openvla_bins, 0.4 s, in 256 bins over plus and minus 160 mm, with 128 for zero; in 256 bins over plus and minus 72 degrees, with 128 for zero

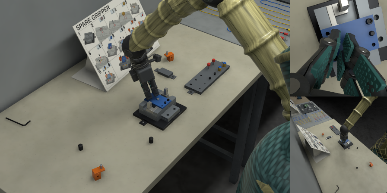R 24 -16 1737, 27 69 67, 34 58 -74, 8. Base. Camera 1164, 0 -78 -63

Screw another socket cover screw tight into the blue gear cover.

127 132 123 128 167 159 52 128 128 128
